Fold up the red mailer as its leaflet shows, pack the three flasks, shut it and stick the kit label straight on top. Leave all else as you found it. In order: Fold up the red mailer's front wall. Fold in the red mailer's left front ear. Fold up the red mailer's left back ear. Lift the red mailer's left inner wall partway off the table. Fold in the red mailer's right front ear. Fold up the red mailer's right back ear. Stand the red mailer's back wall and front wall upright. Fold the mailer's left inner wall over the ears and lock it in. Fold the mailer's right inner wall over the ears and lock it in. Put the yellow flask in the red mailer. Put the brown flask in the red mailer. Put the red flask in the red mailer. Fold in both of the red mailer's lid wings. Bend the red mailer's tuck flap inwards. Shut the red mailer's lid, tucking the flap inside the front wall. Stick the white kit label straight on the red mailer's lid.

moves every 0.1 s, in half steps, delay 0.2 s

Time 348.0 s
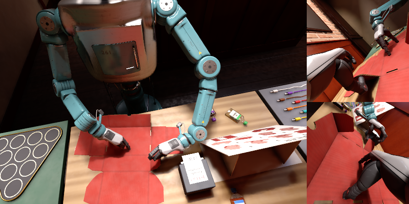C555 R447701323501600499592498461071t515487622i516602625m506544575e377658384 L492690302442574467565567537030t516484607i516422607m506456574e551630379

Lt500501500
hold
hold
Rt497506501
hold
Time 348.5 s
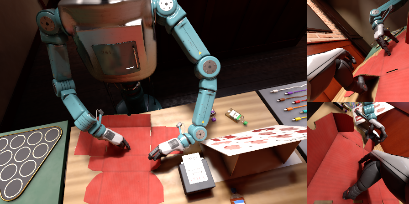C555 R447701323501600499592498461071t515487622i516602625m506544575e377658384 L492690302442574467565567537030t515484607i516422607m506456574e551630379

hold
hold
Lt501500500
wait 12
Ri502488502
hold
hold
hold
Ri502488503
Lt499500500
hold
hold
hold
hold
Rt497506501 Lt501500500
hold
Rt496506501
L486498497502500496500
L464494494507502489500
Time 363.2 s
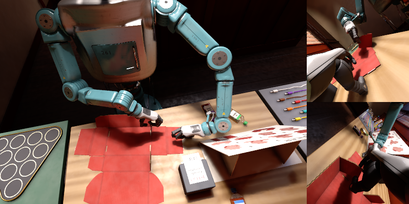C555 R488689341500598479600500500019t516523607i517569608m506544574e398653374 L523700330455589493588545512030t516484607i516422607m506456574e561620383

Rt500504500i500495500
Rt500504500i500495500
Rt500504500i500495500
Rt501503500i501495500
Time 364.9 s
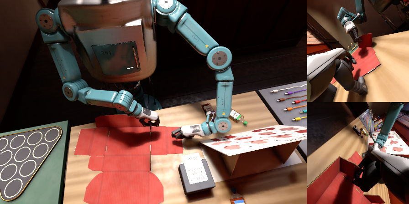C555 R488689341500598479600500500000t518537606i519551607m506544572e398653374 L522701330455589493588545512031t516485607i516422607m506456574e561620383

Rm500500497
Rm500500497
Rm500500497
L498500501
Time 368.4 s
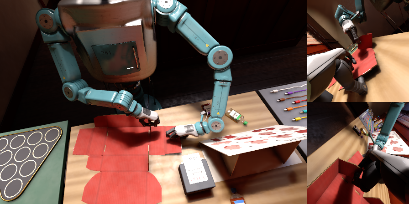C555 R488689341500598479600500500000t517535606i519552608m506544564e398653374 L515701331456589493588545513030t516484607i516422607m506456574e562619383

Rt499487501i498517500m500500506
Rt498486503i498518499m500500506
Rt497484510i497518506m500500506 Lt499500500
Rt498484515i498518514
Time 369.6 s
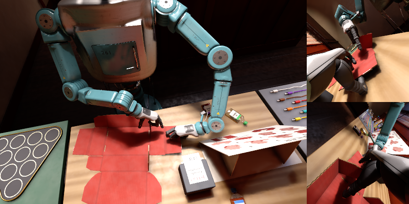C555 R488689341500598479600500500071t516488623i515604624m506544574e398653374 L515701331456589493588545513031t516484607i516422607m506456574e562619383

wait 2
Lt499500500
hold
R500498500
R500486500
R500472500
R500466500
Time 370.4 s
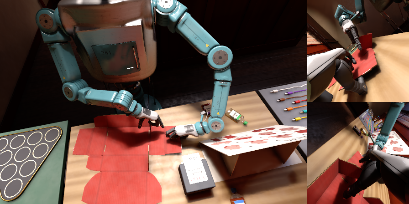C555 R488687341500598479600500500072t515488623i515606624m506544574e398652374 L515701331456589493588545513030t515484607i516422607m506456574e562619383

R497466499 Lt500501500
R480464498
R458466497
R448478492504506500500
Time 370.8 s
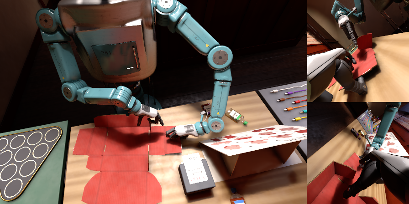C555 R485680341500598479600500500072t515488623i515606624m506544574e397651372 L515701331455589493588545513031t516485607i516422607m506456574e562619383

R446492484509512499500 Lt501500500
R445500475511518498500
R444502473512520500500
R444504473512522500500
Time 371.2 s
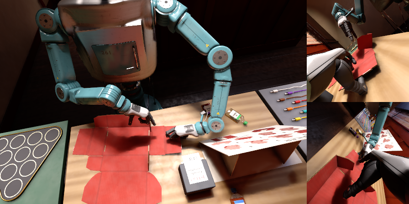C555 R474678338500599484600499492072t515488623i515606624m506544574e388652372 L515701331455589493588545513031t516485607i516422607m506456574e562619383

R446506472512522500500
R447510471511520498500
R449514470511520498500
R453524472508520498500
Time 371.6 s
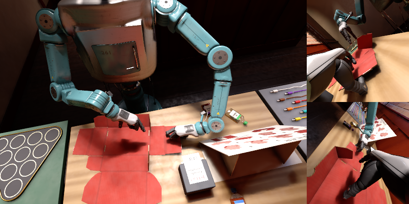C555 R463679333499600492597500477072t515488623i515606624m506544574e380652373 L515701331456589493588545512031t516485607i516422607m506456574e562619383

R457534472504518500500
R460540473504516500500
R460540473503516498500
R460540473503518498500
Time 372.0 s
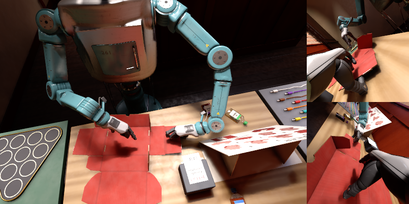C555 R453685327499600498593500464072t515488623i515606624m506544574e375653376 L515701331456589493588545512031t516485607i516422607m506456574e562619383

R464538475502516499500 Lt499500500
R476534484502510499500
R491532494
R500530500
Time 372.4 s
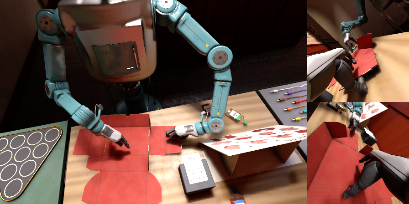C555 R446694322500600500589500454072t515488623i515606624m506544574e371654379 L515701331456589493588545512031t516485607i516422607m506456574e562619383

R501528502
R500518500
R500508500 Lt501500500
R500512500
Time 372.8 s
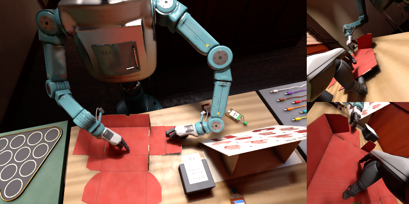C555 R446699322501600500589500454072t515488623i515606624m506544574e372655381 L515701331456589493588545513031t516485607i516422607m506456574e562619383

R500522500
R500528500
R500528500
R497530502501500502500
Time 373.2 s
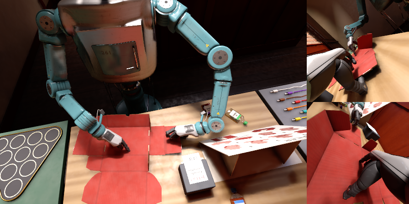C555 R446701322501600500589499454074t515485622i515605624m506544574e372655381 L515701331456589493588545512031t516484607i516422607m506456574e561619383

Rt501504501
hold
Rt501505502
Rt501506502i500502499
hold
Rt501507502 L499502498501498502500
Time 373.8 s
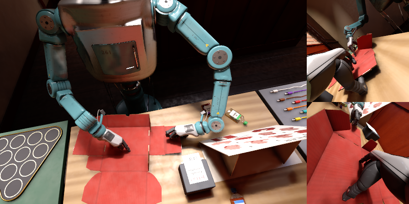C555 R447701322501600499589499454075t515485622i515605624m506544574e373655381 L515701331455589493588545512031t516485607i516422607m506456574e561620383

L493498497500500507500
Rt501508503 L491492496498500515500
L491480496497500523500
Rt501509503 L491468496497500530500t499500500
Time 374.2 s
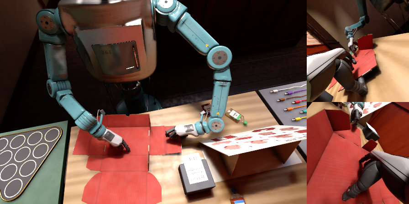C555 R446701322501600499589499454075t515485622i515606623m506544574e373655381 L514699331449586492585551512031t516485607i516422607m506456574e561621383

Rt501509502 L485460498495500531500
Rt501510502 L478458499496500528500
L473462498498500524500
L473476498499500517500
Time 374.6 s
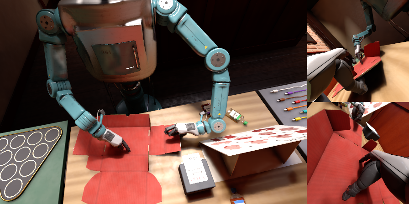C555 R446701322501600499589499454074t515485622i515606623m506544574e372655381 L510691331434575490574567510031t515485607i516422607m506456574e560624384

Ri500498500 L485506498499500498500
Rt500507502i500497501 L498532497503500482500
Rt500506501i500495501 L491540496504500476500
Ri500493502 L479536496502500480500
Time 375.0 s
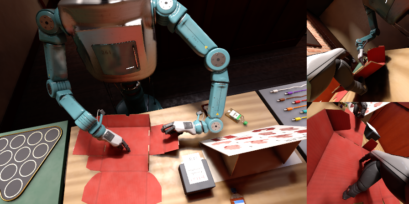C555 R446701322500600500589500454074t515487622i516607623m506544574e373655381 L507691331434574490573567510031t515485607i516422607m506456574e560624384

Ri500492502 L477528497502500485500
Rt500507501i500490503 L480514498503500489500t501499499
R498530504i500488504 L480488498502502492500
Ri500486504 L480462498501502490500
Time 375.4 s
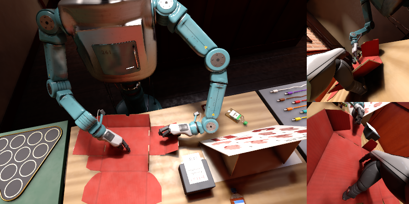C555 R446701322501600500589499454074t515486622i515606623m506544574e373655381 L504696331443582492581557512031t515484607i516422607m506456574e560623383

Ri500485504 L471448499503500489500
Ri500485503 L464446498503500486500e521442492
L457450498502500485500
L451456497503500482500
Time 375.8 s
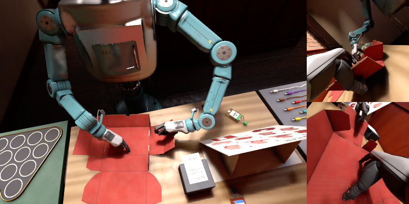C555 R447701322501600499589498454075t515484621i515604624m506544574e373655381 L498686331451587493586549512030t516484607i516422607m506456574e565613383

L447466497504500479500
Ri501486503 L451474497505500481500t500501500
Rt500509502 L473486498503500489500
L495490496
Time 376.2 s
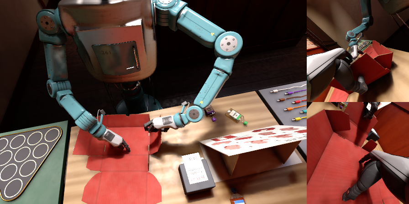C555 R447701322502600499589498454074t515484621i515604624m506544574e373655381 L488679331464593495592537513030t516484607i516422607m506456574e564602378

L518472491499500505500
L538452486497500511500
L558458491498500513500
L571480494501500509500
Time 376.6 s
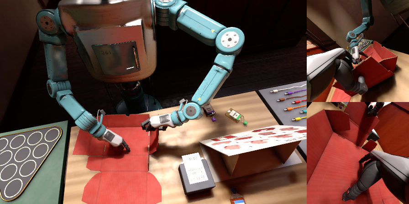C555 R447701322502600499589498454074t515484621i515603624m506544574e373655381 L492673330461592494591540513031t516485607i516422607m506456574e566599380

L577498496501500502500
L569508498501500495500
L541510498
hold
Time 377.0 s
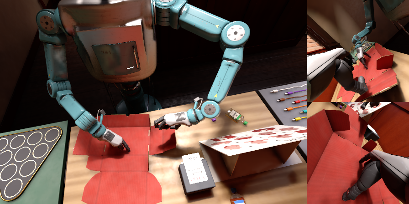C555 R447701322502600499589498454074t515484621i515603624m506544574e373655381 L507671329459591494590542513031t516485607i516422607m506456574e571598386

hold
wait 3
L500502496
L500502493
hold
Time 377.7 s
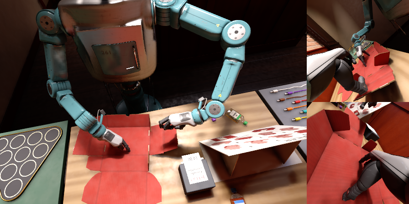C555 R447701322501600499589498454074t515484621i515603624m506544574e373655381 L509671329460591494590541513031t516485607i516422607m506456574e571598386

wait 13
L499502498
hold
hold
hold
hold
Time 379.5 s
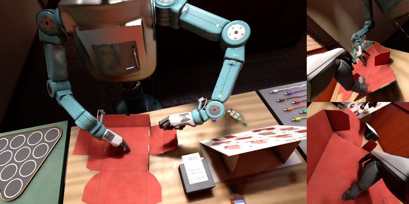C555 R447701322501600499589498454074t515485621i515603624m506544574e373655381 L509671329460591494590541513031t516485607i516422607m506456574e571598386

Ri501487503
L501502497
hold
R494530506502500503500
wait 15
Rt499509502
hold
hold
hold
hold
hold
hold
hold
hold
hold
Rt500509502
hold
hold
hold
hold
hold
R489488505t500516505i500484504 L487466498503492489500t499503503i499497504
R480446510501500502500t500519504i500485502 L469434500504482476500t499508511i499492513
R470420520495498489500t501516498i500488495 L446442500507476473500t499511515i499487517
R460418538489494478500 L431478498507474477500t501515514i501488513
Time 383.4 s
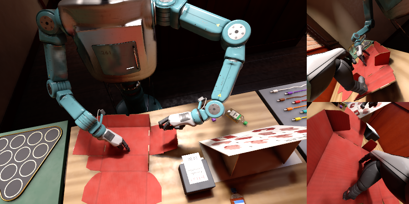C555 R445697322500600500589499453055t515497625i515590627m506544574e370655381 L506665328468594493593533519036t516488611i515418613m506456574e572591387

R454428547488492472500t500506491i499495487 L419508493508472479500t500516507i501485504
R453434550487490471500t500509484i500495488 L413524492507472481500t501515501i501487499
R461454552489490474500t500507487i500497492e431486563 L426528493505476485500t500509499
R468476552492490479500i501497493 L443528495504480488500t500506499
